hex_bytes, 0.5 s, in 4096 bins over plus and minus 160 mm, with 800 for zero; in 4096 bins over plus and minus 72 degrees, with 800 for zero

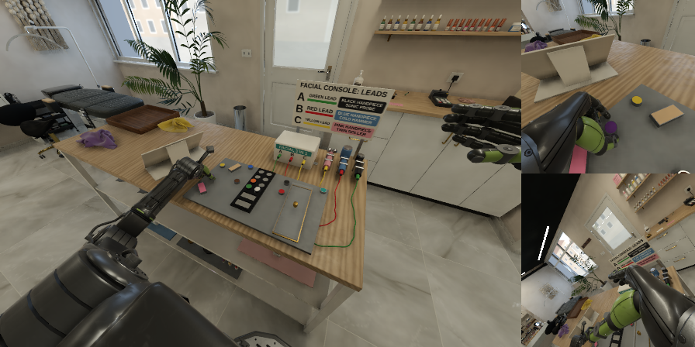R 287 110 220, -87 10 48, 47 -10 88, 96, tips 15 -12 123, 21 106 124, 4 106 125, -13 107 122, -28 104 102. L -236 539 622, 37 87 32, 65 0 -76, 18, tips 15 -24 124, 15 -71 125, 7 -43 74, -9 -40 66, -21 -39 59. Base. Camera 571, 0 65 76, 100 0 0

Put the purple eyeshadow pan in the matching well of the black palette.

8027FC7FF8008008000008008008008008008008008008008008008008008008007EE7FA824800800800FFF8057807E780C88F7E77FF8017E77FE8007E17FF8007E1800800800
